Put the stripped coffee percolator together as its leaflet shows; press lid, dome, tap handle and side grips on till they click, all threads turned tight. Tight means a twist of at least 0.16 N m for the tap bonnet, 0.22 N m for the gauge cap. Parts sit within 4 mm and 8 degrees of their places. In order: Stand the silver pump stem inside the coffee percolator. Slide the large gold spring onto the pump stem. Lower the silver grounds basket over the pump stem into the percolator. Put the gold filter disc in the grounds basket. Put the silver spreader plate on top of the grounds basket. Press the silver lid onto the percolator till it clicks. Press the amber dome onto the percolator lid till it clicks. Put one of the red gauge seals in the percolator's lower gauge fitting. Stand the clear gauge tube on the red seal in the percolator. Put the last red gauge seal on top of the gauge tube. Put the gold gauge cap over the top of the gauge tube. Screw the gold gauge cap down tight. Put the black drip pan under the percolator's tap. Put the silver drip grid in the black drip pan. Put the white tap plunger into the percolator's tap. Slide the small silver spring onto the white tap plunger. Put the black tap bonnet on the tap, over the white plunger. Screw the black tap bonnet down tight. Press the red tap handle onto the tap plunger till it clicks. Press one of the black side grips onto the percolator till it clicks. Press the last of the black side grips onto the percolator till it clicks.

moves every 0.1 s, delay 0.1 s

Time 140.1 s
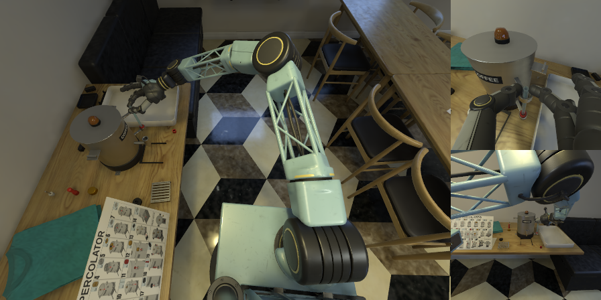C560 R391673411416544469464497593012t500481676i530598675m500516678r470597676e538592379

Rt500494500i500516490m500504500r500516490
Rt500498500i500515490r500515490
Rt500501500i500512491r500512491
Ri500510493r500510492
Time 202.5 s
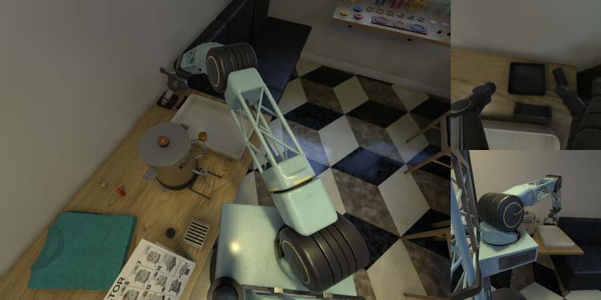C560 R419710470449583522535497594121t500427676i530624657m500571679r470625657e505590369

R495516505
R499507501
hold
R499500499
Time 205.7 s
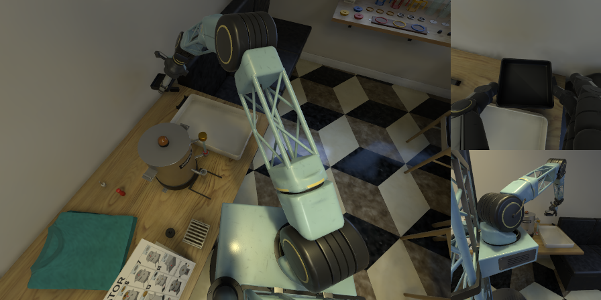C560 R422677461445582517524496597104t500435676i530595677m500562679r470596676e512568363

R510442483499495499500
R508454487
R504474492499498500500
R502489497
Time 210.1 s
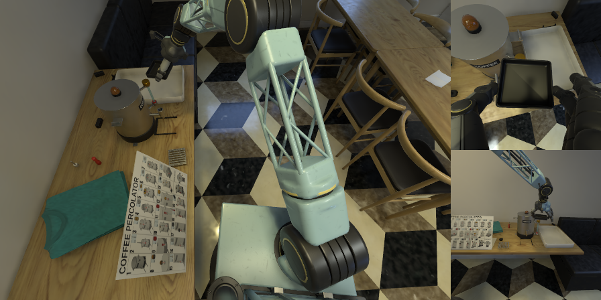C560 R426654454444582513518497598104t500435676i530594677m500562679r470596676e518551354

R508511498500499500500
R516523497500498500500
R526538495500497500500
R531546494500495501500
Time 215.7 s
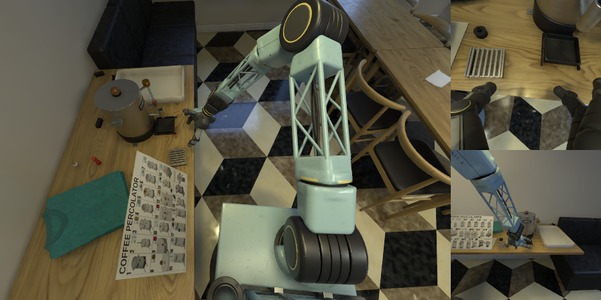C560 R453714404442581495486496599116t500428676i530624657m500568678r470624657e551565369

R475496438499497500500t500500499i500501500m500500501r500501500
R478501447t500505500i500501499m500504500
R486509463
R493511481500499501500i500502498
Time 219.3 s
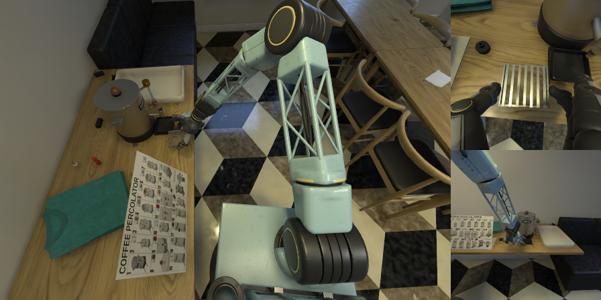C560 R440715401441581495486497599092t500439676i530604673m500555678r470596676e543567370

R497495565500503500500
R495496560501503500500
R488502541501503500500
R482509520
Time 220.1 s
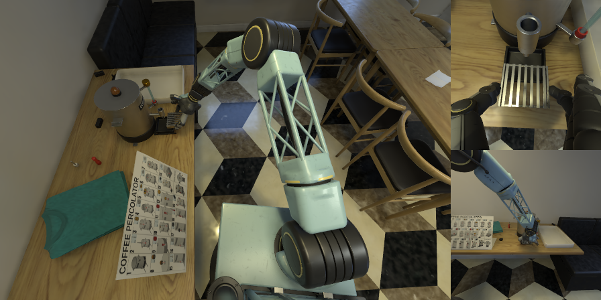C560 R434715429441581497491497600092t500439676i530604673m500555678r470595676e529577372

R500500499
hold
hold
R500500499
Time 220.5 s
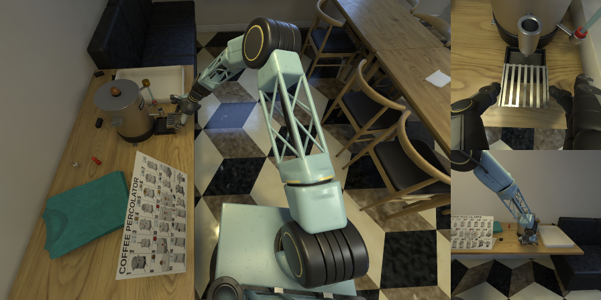C560 R434715429441581497491497600092t500439676i530604673m500555678r470595676e529576372

hold
hold
hold
R491500499500500499500
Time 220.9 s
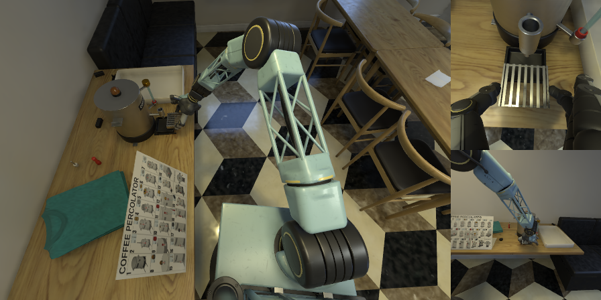C560 R433716429441581498491497600092t500439676i530604673m500555678r470595676e529576372

R482501499500500498500
R472502497500500496500
R470502497499500496500
R473501497499500496500
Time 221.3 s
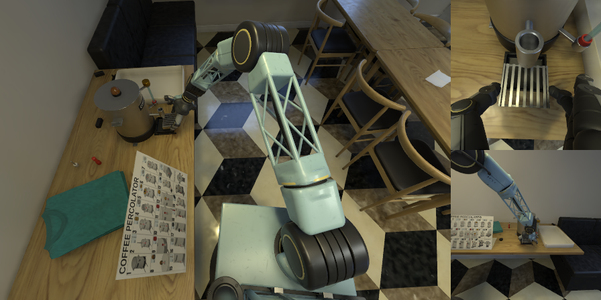C560 R426716428444583497491497600092t500439676i530605673m500555678r470595676e522577370

R481502498
R489504499
R495507500501501500500
R497507500
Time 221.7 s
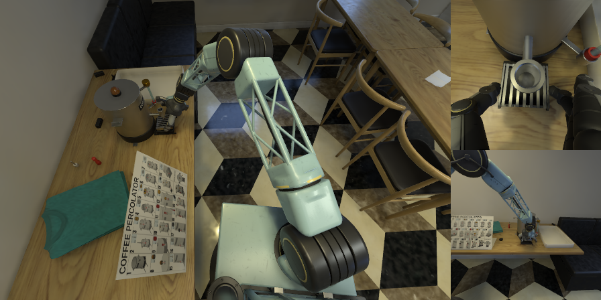C560 R419718428446584497491498600092t500439676i530605672m500555678r470595676e512579368

R496504499
R498503500500500501500
R500504500500500503500
R503505500499500504500
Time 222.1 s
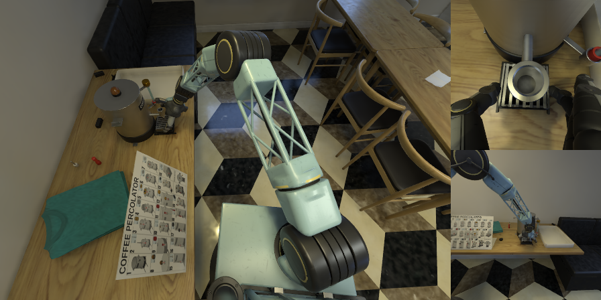C560 R417720427446584497492498600092t500439676i530605672m500555678r470595676e511581368

R504505500499500505500t500511500i500502498m500485499
R502503499t500504500i500501499m500495500
Rt500499500i500501500m500501500
R500501500
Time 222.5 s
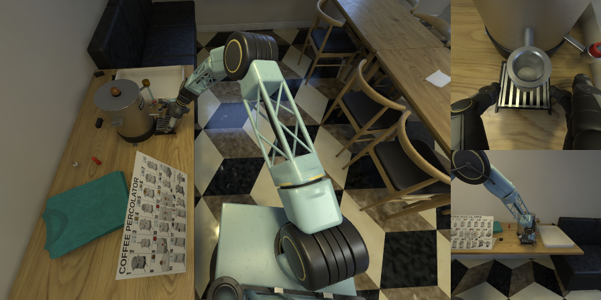C560 R418721427442581496492499600094t500439676i530602674m500556678r470595676e517584371

Rt500499500
Rt500498500m500501500
Rt500497500m500503500r500502499
Rt500493500i500508495m500509500r500511494
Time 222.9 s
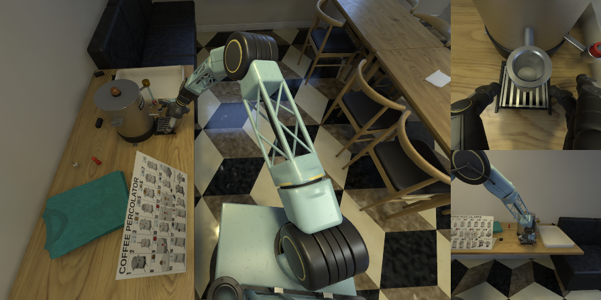C560 R418721427442581496492498600097t500437676i530604672m500557678r470595676e517584372

Rt500490500i500514491m500513500r500519489
Rt500491500i500515489m500509500r500520488
Rt500497500i500511491m500503500r500518488
Rt500501500i500508493m500499500r500512491
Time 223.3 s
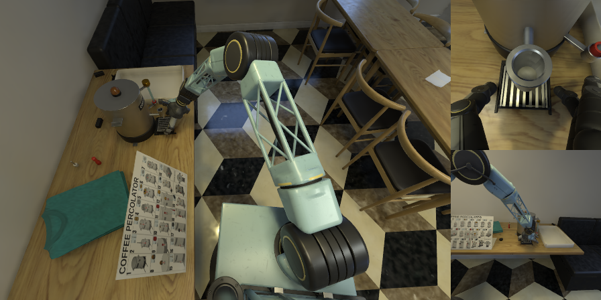C560 R418722427442581497492498600116t500428676i530615665m500568678r470612667e517584372

Rt500504500r500507494
R502498500i500505496
R509488501r500503497
R519477499i500504496m500499500r500503497
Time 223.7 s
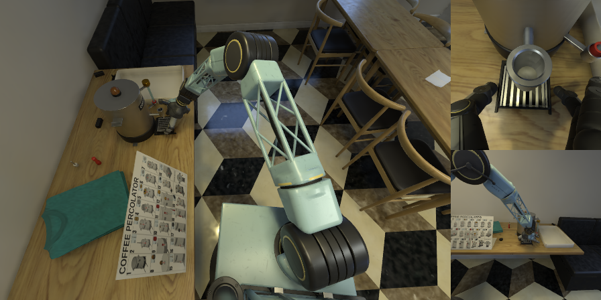C560 R419721427442581497492498600114t500430676i530622660m500568678r470621660e517584371

R530469487500504498500t500504500m500495500
R534470471500509495500t500507500m500492500
R524471456500515492500t500510500m500489500e506440470
R509472449499518491500t500510500m500489500r500504496e491442463
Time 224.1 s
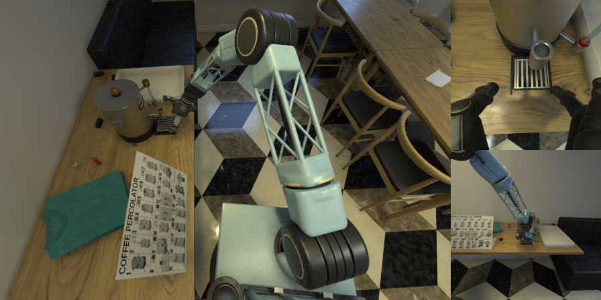C560 R430710421445583502501498600104t500434676i530624657m500562678r470621661e524569367

R493476455498516491500m500488500e472453460
R484479468498514492500t500506500m500489500e459464460
R479482476498512493500t500506500m500495500e453472459
R479482478499512493500t500507500m500496500e453476457
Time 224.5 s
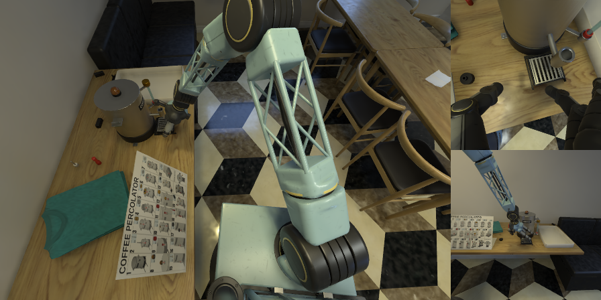C560 R428700405455589512523499597083t500442676i530624657m500549678r470620661e517550353

R479482479499511493500t500508500e454480456
R479483481498511494500t500500499i500499501m500494499r500504496e456484457
R479484482498511494500t500500499i500501500m500499500r500505496e459487457
R478483481498512494500t500502500e462490457
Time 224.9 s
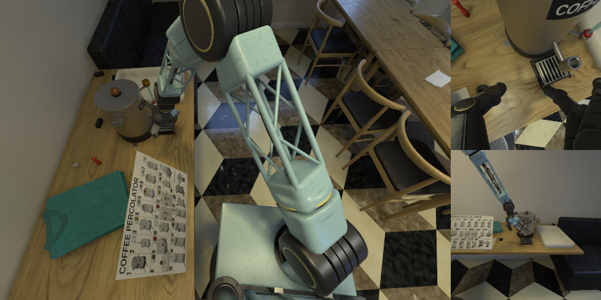C560 R420694397464592516538499592073t500448676i530624657m500545678r470620661e501542337

R476480478498513493500t500504500i500499501m500497500r500504496e464491457
R474478477497514493500t500508500i500496504m500489498r500499500e468492459
R472477475497515493500t500502500i500501499m500501500r500503497e472495463
R469476473496516493500r500503497e477498468
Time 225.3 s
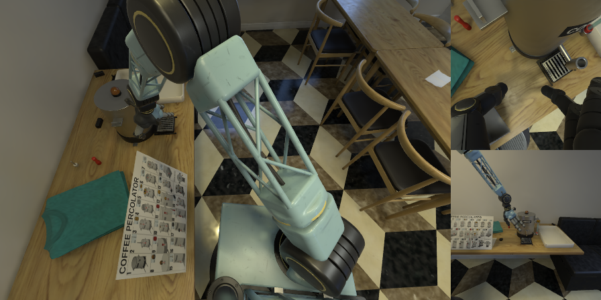C560 R412687389474595517552499585067t500451676i530622659m500541677r470620661e487538321

R467473470495516493500t500499500r500503497e477499468
R464470468495516493500r500503497e475501466
R461468465495516494500r500503497
R465472468496513495500m500501500r500504497
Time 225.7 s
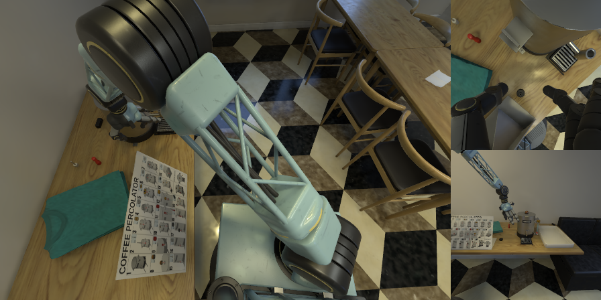C560 R399676377486598515570499571070t500452676i530625657m500545678r470617664e478537307

R473478475497508497500
R485488487498504498500
R494495495r500505496
Rr500505495
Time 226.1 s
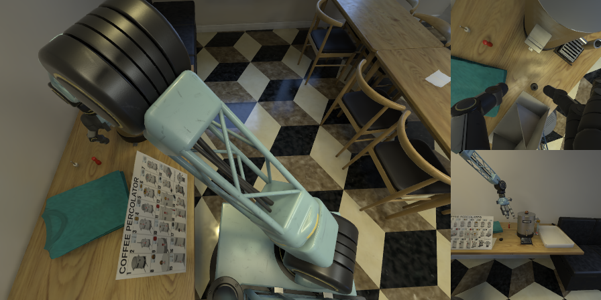C560 R388667367493599513579498561071t500452676i530625657m500546678r470620661e472538299

Rr500504496
R501500500
B506500508
B519500523
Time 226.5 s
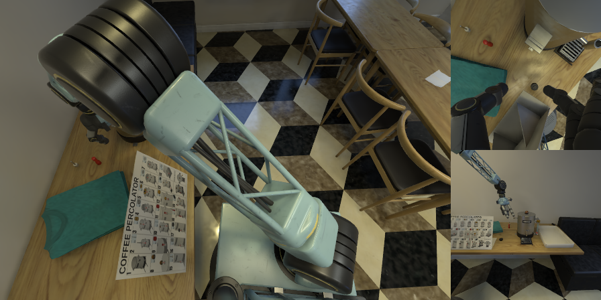C560 R388667367493599512579498561071t500452676i530625657m500546678r470624657e471538299

R499500500 B533501541
R499501500 B545502555
B552503564
B554503567
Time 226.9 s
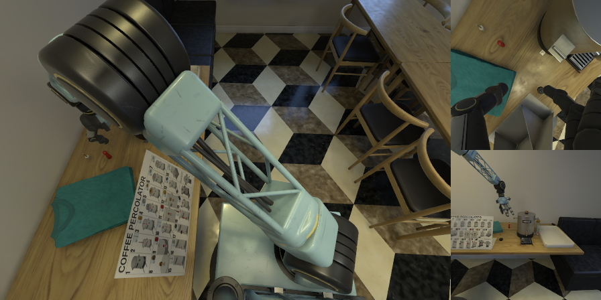C560 R387667367493599512579498561071t500452676i530625657m500546678r470625657e473538298

R500500500 B551503563
B545502554
B534502540
R502499501 B520501523
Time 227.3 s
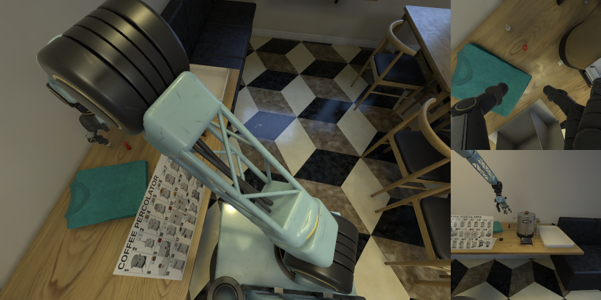C560 R387667366493599512579498561071t500452676i530625657m500546678r470625657e472538298

R502499500
R502499501
hold
hold
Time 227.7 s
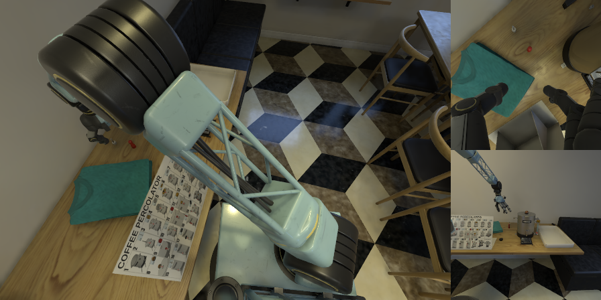C560 R388667367493599512579498561071t500452676i530625657m500546678r470625657e471538299

hold
hold
R494507505t500501497m500499497
R485516511501500501500t500505492m500495492
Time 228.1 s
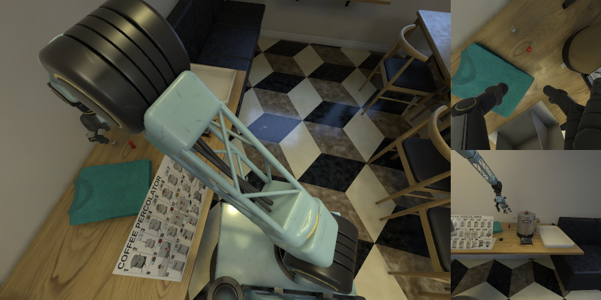C560 R387667367493599512579498561071t500452675i530625657m500546678r470625657e471538299

R476527517502500502500t500508487m500492487
R470532521504500503500t500510485m500491485
R466536524505500504500t500511489m500491490
R464538526505500504500m500490495
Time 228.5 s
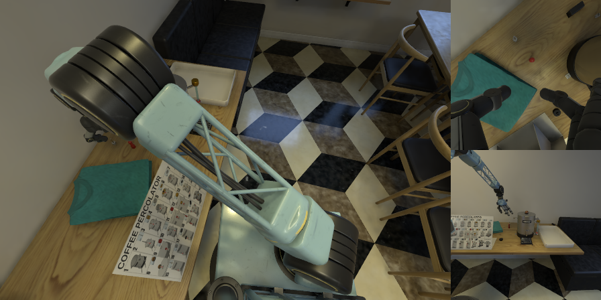C560 R377678374491598515579498561050t500461662i530625657m500535663r470625657e464548303

R464538526505500504500m500489499
R465538526506500505500t500503499m500494499
R465538526506500505500t500503501m500495500
R464538526506500505500t500505502m500496500
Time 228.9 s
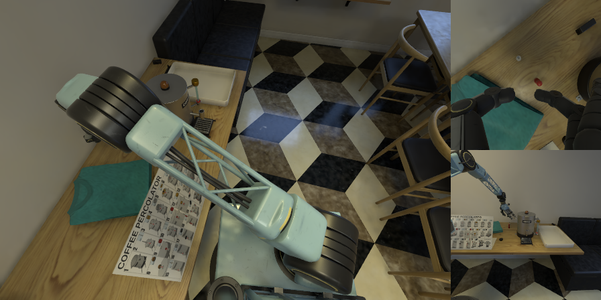C560 R363693385486597521579498561033t500469656i530625657m500525660r470625657e454567309

R465537526505501505500t500506501
R468535523505500505500
R478531517t500504500
R488525510t500500499i500499501m500497499r500499501
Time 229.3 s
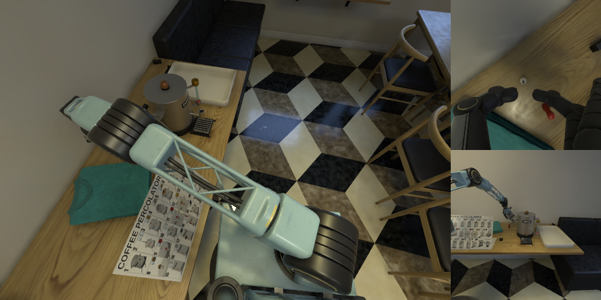C560 R349708394482595527580498561024t500474658i530625657m500522660r470625657e447590314

R495514504t500499500i500500499m500499500r500501500
Rt500499500i500500499
Rt500502500i500501499m500501500
Rr500499501
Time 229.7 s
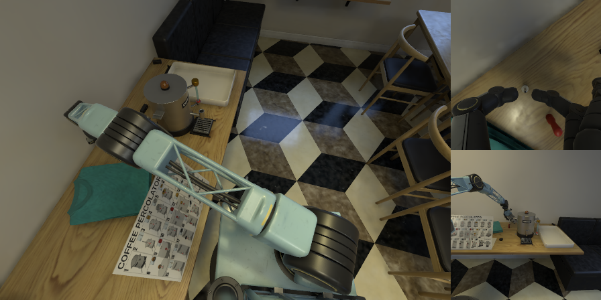C560 R347714396481594528580498561023t500474658i530624657m500521660r470625657e445599315

R501500500t500502500
hold
R500505500
R500514500
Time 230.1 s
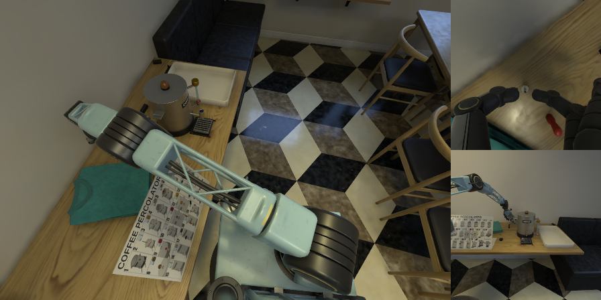C560 R347714396481594528580498561022t500476658i530625656m500521660r470624657e445598315

R500522500t500503500m500497500
R500521500t500505500m500495500
R500515500
Rt500504500m500496500
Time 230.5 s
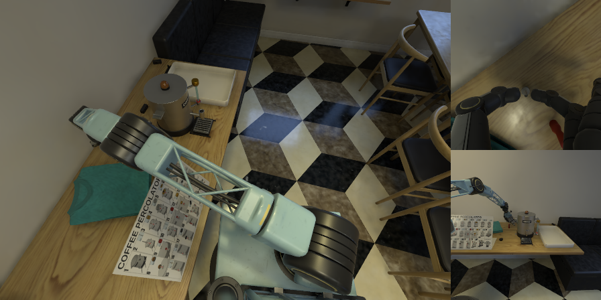C560 R347721396481594528580498561018t500478658i530625656m500519660r470624657e444604316

R501502500t500499500i500499501m500499500
Rt500501499i500496503m500496498r500498501
Rt500501500i500499500m500497500r500500499
Rt500504500i500501499m500496500r500501499
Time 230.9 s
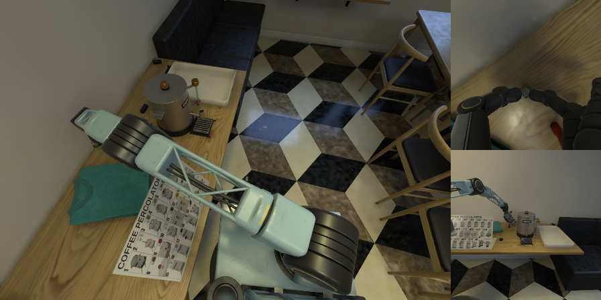C560 R347722396481594528580498561011t500480658i530623658m500515659r470623659e444605316

Rt500505500m500496501
Rt500505500m500496501
Rt500504500m500495500
Rt500500499i500499501m500499499
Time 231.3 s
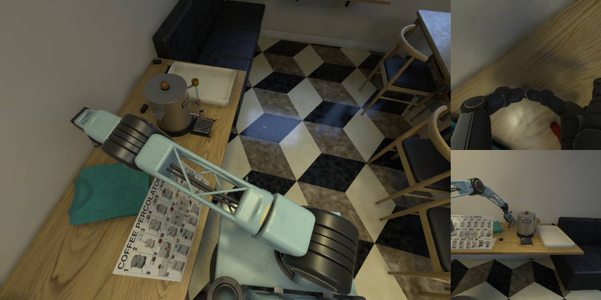C560 R347722396481594528580498561003t500485658i530625656m500511660r470625657e444605316

Rt500501498i500496504m500496497r500496503
Rt500503498i500493506m500494496r500493506
Rt500503498i500493506r500493506
R500499500t500504498i500492506m500494497r500492506
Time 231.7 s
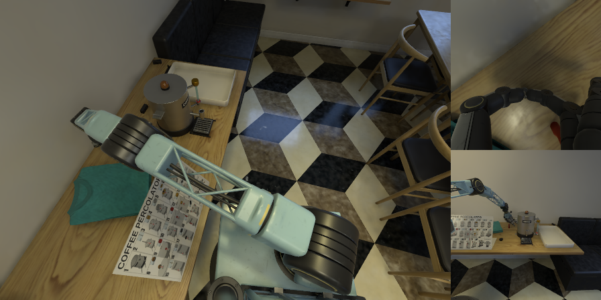C560 R347723396481594528580498561002t500485657i530620661m500510659r470620661e444605316

Ri500492506r500492506
Ri500492506r500492506
Ri500492505r500492505
R501491499t500503499i500492505r500492505
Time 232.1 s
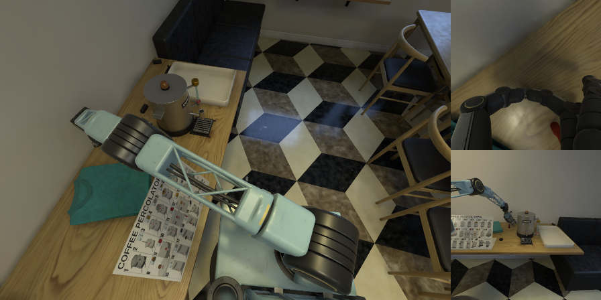C560 R347722396481594528580498561001t500485657i530611668m500510659r470611668e444605316

R501476499i500492505r500492505
R505462493i500492505r500492505
R513456483500498500500e502448476
R520455475500497500500e501441463
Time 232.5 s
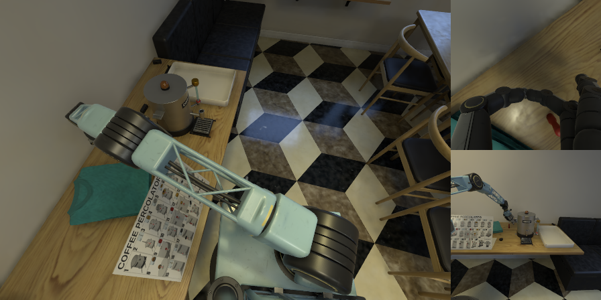C560 R348712394480594528579499561001t500485657i530602674m500510659r470602674e445598314

R523452469500496500500e502440455
R526449467500495499500e505442451
R529448466500494499500e511442453
R532449468500494499500e520442464
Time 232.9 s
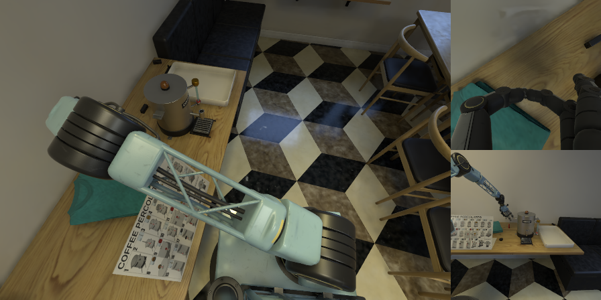C560 R358693382478594527575499566001t500485657i530600675m500510659r470599675e446573298

R537453474500494499500e529443477
R543458480499493499500e535445487
R550463487499492499500e540448495
R558468496499492499500e546451505
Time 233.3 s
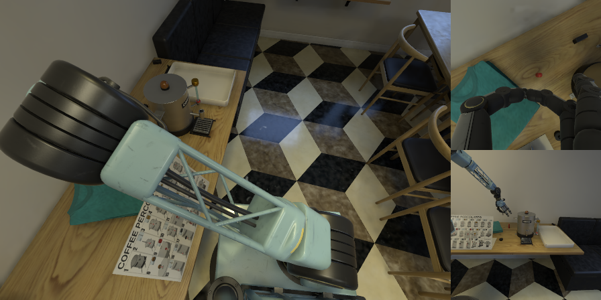C560 R373675372475594525569499573001t500485657i530600675m500510659r470599675e457549287

R565474505499492499500
R569479511499491499500
R570481514499491499500
R570482515499491499500
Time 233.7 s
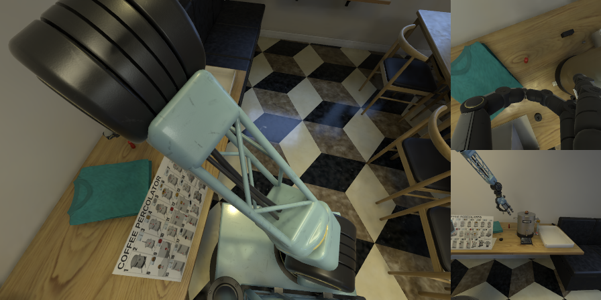C560 R399665374473594522560498580001t500485657i530600675m500510659r470599675e477530291

R570482515499492499500
R569483515499492499500
R569483515499491500500
R569483515500491500500
